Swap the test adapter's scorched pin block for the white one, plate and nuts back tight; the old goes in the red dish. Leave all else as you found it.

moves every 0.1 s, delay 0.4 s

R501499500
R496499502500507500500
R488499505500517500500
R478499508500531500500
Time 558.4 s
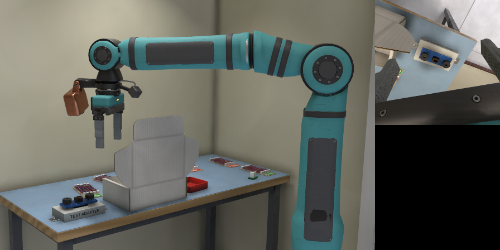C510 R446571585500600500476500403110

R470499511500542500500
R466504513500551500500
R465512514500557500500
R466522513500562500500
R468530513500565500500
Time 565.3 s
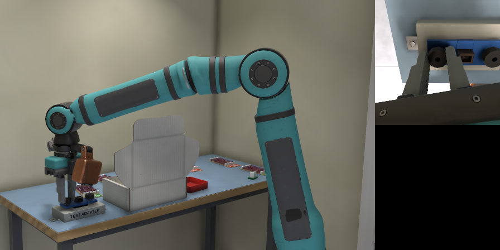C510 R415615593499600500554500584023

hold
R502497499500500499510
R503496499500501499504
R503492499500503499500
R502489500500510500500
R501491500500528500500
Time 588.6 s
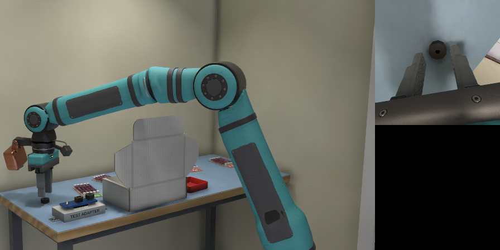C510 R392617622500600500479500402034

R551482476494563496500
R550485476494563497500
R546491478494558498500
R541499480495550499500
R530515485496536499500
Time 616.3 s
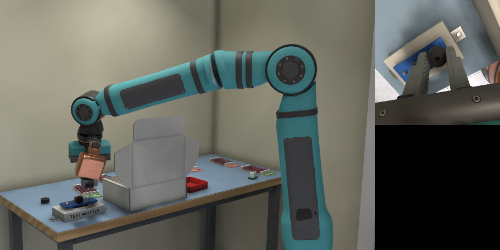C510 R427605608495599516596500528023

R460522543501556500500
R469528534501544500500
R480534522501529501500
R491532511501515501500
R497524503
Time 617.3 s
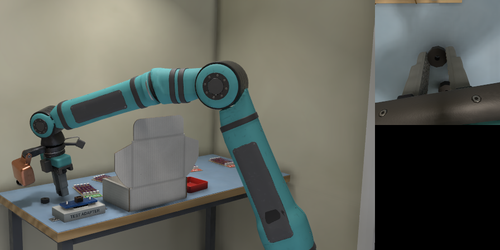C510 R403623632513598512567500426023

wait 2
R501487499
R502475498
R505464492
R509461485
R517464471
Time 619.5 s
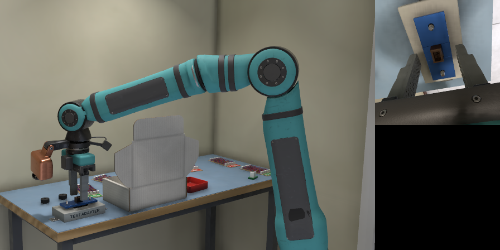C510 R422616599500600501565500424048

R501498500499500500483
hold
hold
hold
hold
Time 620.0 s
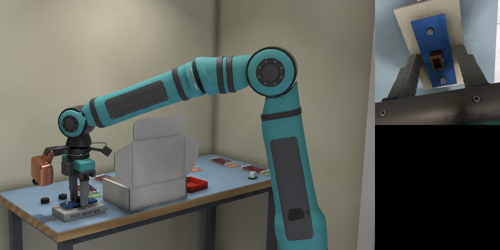C510 R422617599500600500565500424037

hold
R500492499
R500486499
R501480500
R501478500
R499477502
R495478504
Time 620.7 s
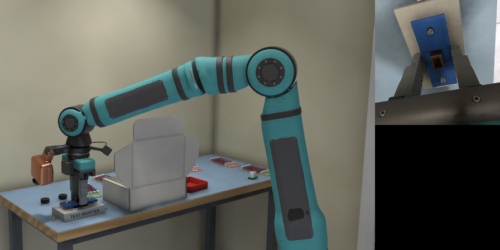C510 R422616599500600500565500424037

R487484511
R479490518
R476498522
R476504522
R477515522501501500500
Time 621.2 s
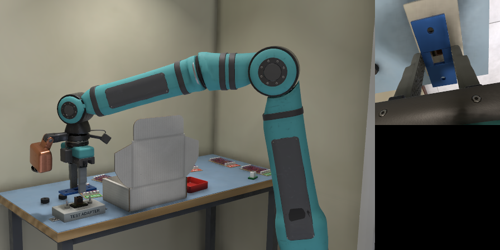C510 R421607601500600500565500424037

R476528521
R479539518
R484543514
R492536508
R497525503
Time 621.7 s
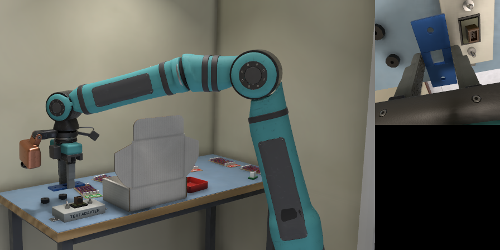C510 R410611610500600500564500423037

R500512500
R501504499500500501511
hold
R501499500
hold
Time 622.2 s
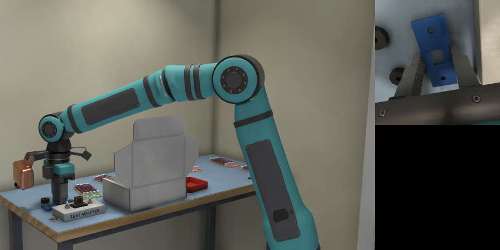C510 R405625613500600500564500423037

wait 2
R501486499
R502472498
R507455495
R513449489
R526457478
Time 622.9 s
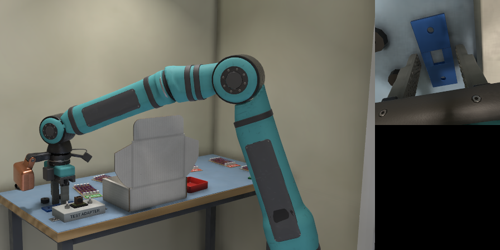C510 R405625614500600500564500423048

R536470469500499500478
R539485467
R534495471
R524510480
R514521489
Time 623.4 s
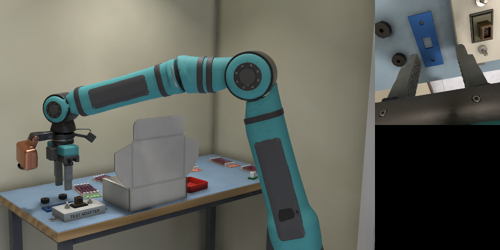C510 R412608608499600500564500423040

R506527495
R502524498
R502516499
hold
hold
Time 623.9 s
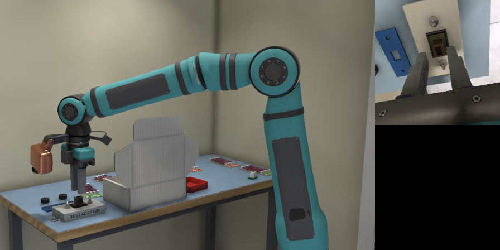C510 R422612599500600500565500424026

hold
R500499500500500500483
hold
hold
hold
hold
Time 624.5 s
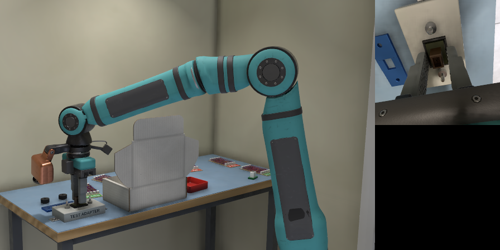C510 R422616599500600500565500424025

hold
R501491500
R501482500
R501475500
R501473500500501500500
R501473502500502500500
R502472505500504500500
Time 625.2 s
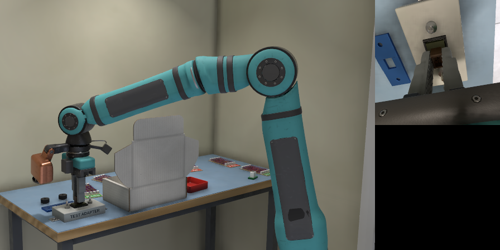C510 R422614599500600500565500424013

R502468513500509500500
R504466523500515500500
R510465538500526500500
R519468549500534500500
R530473555500540500500
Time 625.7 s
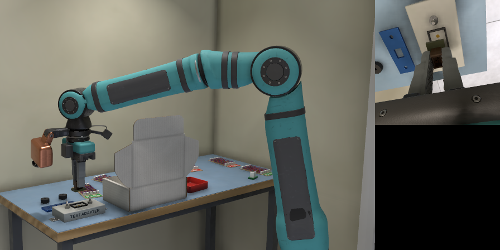C510 R423603601500600500561500421013

R539480556501542500500
R547487553501543499500
R553492551501542499500
R556496548501541499500
R557499547501540500500
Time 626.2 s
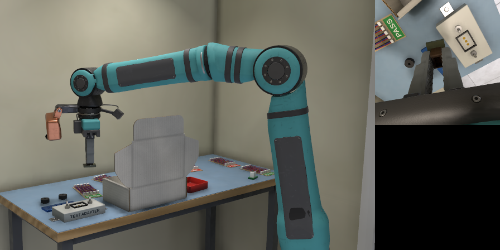C510 R431590621500600499517499402013

R558499546501539500500
R558500546501539500500
R558500545501539499500
R558502544500540499500
R559509541500542499500
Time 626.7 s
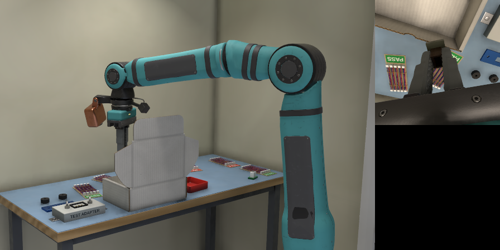C510 R453588642499600499457499410013

R560516537501544499500
R560527529501545499500
R557536521501545499500
R552544511501543499500
R545546504501539499500
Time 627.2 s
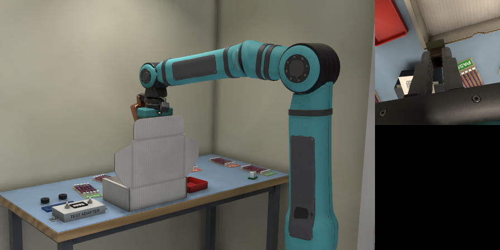C510 R478591661499600499413499451013

R535541499501531499500
R525532498500522499500
R514518498500512500500
R507508498
hold
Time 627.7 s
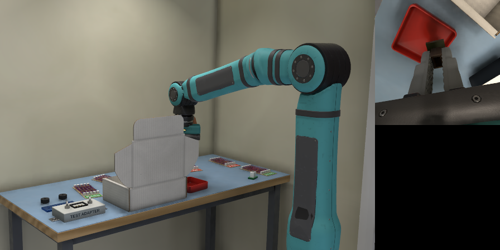C510 R499608667500600500401500510013

hold
hold
hold
hold
hold
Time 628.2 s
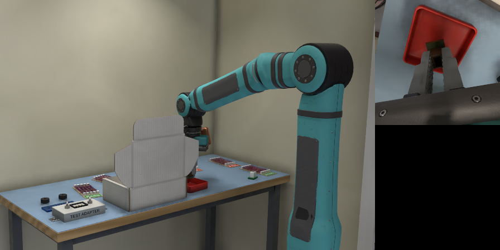C510 R502613667500600500402500520013

R500498498
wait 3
R501511499
R501521499
R501526499
R500520500
R500511499
R500504499500500500512
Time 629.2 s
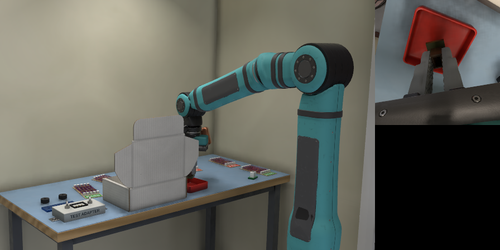C510 R502615667500600500402500520013

hold
hold
hold
hold
hold
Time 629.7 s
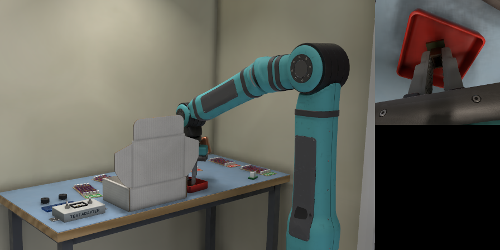C510 R502622667500600500402500520023

R501486499
R501474500
R504463501501501500500
R510462504501502500500
R523470512500504500500
R537481520500506500500
R550494528500508500500
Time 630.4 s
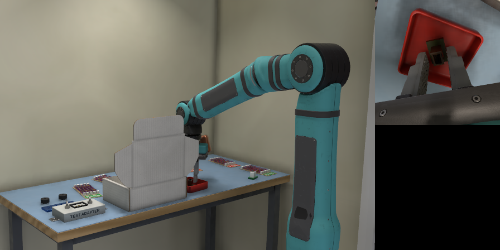C510 R502619667500600500402500520025

R558502532500509500504
R562506534500510499500
R564508535500510499500
R564508536500510499500
R564508535501510499500
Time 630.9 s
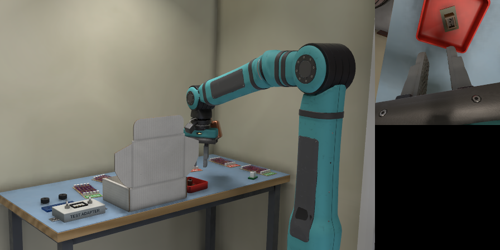C510 R515608675499600500404499528027

R563508535501510499500
R560508533501509499500
R551506528500508499500
R539505521500506499500
R523502512
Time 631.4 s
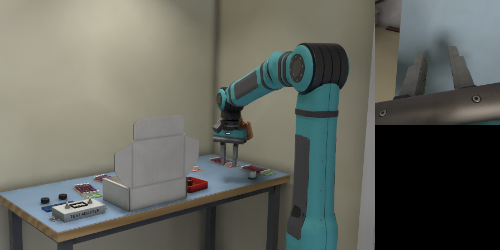C510 R541612690499600499409500542029

hold
R503499501
R501499499
hold
R501501499
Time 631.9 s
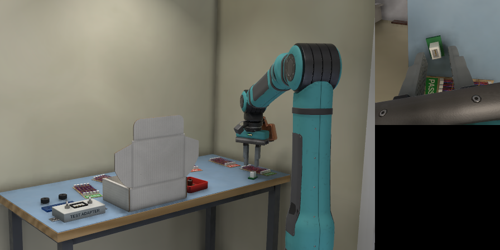C510 R559614701500600499414500550029

R502510500
R502519500
R502524500
R502521500
R501512499501501501500
R501505499
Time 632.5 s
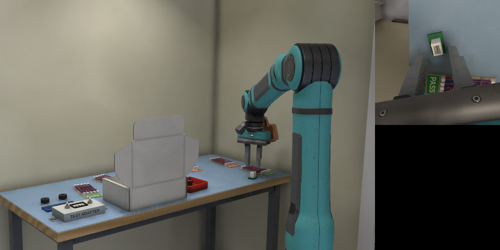C510 R560616701500600500414501550029

hold
R501498499500500500500
hold
hold
R500499499500500500480
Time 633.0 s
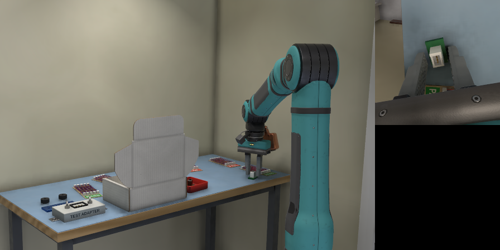C510 R560623701500600500414500551029

hold
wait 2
R501497499
R500486499
R498473499
R491461498
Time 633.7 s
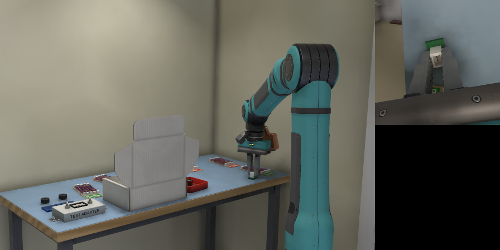C510 R560623701500600500414500551013

R481456497500501500500
R464457495500502500500
R449461491500503500500
R438468485500504500500
R433473478500504500500
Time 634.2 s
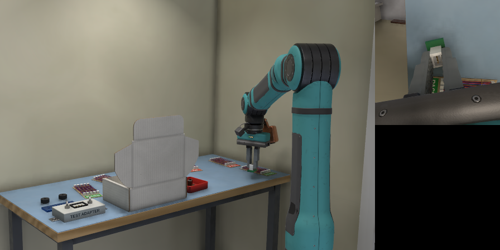C510 R557612701500600500414500551013

R433480471500504501500
R434485465500504501500
R436492460500504501500
R437496457500505501500
R438499455499504501500
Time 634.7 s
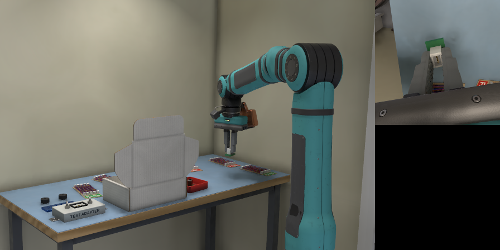C510 R532599694501600500417501556013

R439499454499504501500
R439499454499504501500
R439499454500504501500
R439500454500504501500
R438500454500504501500
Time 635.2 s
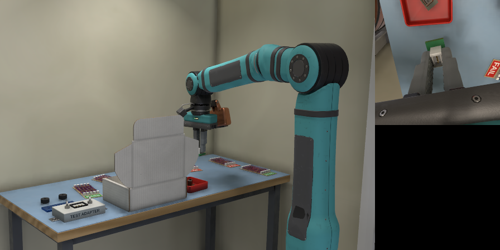C510 R508597678501600500420500560013

R438500454499504501500
R438500454499504501500
R439499454499504501500
R439499454500504501500
R439500454500504501500
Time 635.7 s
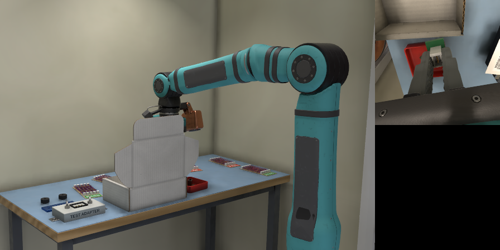C510 R479597657501600501425500566013

R438500454500504501500
R440501452499504501500
R441501450499504500500
R446503447499504500500
R450505443499504500500
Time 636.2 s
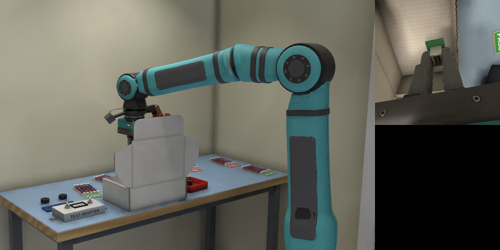C510 R453597637500600501429500570013

R457507440499504501500
R464511440500504501500
R474522450500503501500
R484533463
R492539480
